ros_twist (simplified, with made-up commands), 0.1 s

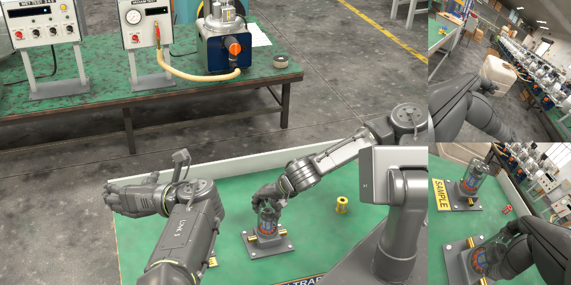R 479 -175 116, -2 0 -100, 100 9 -2, 49, tips 14 9 105, 18 70 105, 3 72 105, -11 68 102, -23 68 92. L 505 211 446, 84 -42 -34, -42 -90 8, 81, tips 13 10 103, 18 -89 104, 3 -89 105, -11 -90 102, -24 -88 86. Base. Camera -161 595 1058, 61 -55 -57, -69 -72 -3

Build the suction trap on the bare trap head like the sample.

right_twist: {linear: {x: 0.012, y: -0.001, z: -0.002}, angular: {x: 0.02, y: -0.03, z: -1.96}}
right_gripper: {position: 0.034}
right_thumb: {thumb_x: 0.000, thumb_y: 0.000, thumb_z: 0.000}
right_index: {index_x: 0.000, index_y: 0.000, index_z: 0.000}
right_middle: {middle_x: 0.000, middle_y: 0.000, middle_z: 0.000}
right_ring: {ring_x: 0.000, ring_y: 0.000, ring_z: 0.000}
right_little: {little_x: -0.001, little_y: -0.032, little_z: 0.000}
left_twist: {linear: {x: 0.000, y: 0.000, z: 0.000}, angular: {x: 0.00, y: 0.00, z: 0.00}}
left_gripper: {position: 0.081}
left_thumb: {thumb_x: 0.000, thumb_y: 0.000, thumb_z: 0.000}
left_index: {index_x: 0.000, index_y: 0.000, index_z: 0.000}
left_middle: {middle_x: 0.000, middle_y: 0.000, middle_z: 0.000}
left_ring: {ring_x: 0.000, ring_y: 0.000, ring_z: 0.000}
left_little: {little_x: 0.000, little_y: 0.000, little_z: 0.000}
cmd_vel: {linear: {x: 0.000, y: 0.000}, angular: {z: 0.00}}
